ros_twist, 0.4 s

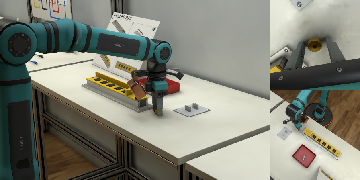R 553 -265 15, 0 0 -100, -79 -61 0, 46. Camera -916 -833 602, 87 39 -31, 40 -92 -3

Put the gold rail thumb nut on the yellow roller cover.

twist: {linear: {x: 0.000, y: 0.000, z: -0.001}, angular: {x: 0.00, y: 0.00, z: 0.00}}
gripper: {position: 0.000}
